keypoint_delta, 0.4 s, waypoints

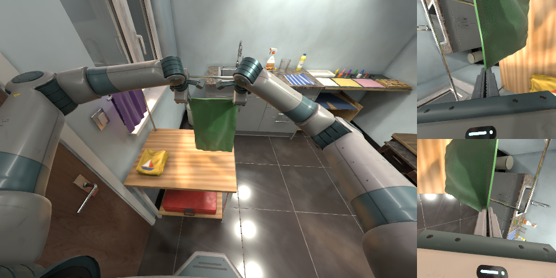R 134 356 626, 5 74 67, 5 -67 74, 3. L -101 357 644, 5 74 67, -5 67 -74, 3. Base. Head 4 45. Camera 1629, 0 71 70, 100 0 0

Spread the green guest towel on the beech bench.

R500499498500497504500503497 L500499498500497503499503497 B513500500 E500500
